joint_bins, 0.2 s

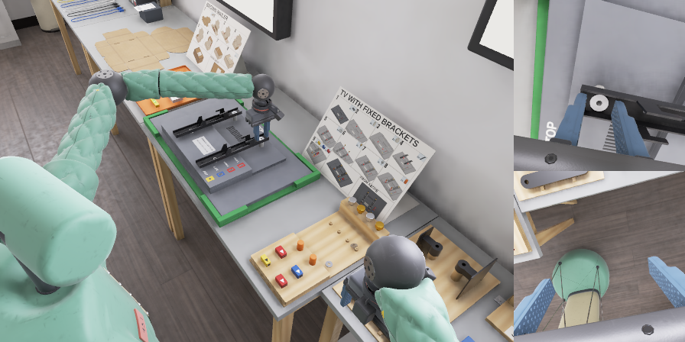R joints 104 68 -79 134 -70 103 -112, 519 -293 289, 0 0 -100, 0 -100 0, 110. L joints 96 64 -100 93 92 -85 -62, 805 508 85, 0 0 -100, -100 0 0, 31. Torso joints 574. Camera 161 -462 1019, 39 61 -69, 84 -54 0

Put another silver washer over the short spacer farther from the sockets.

128 128 128 128 128 128 128 255 132 127 132 132 130 121 141 72 128
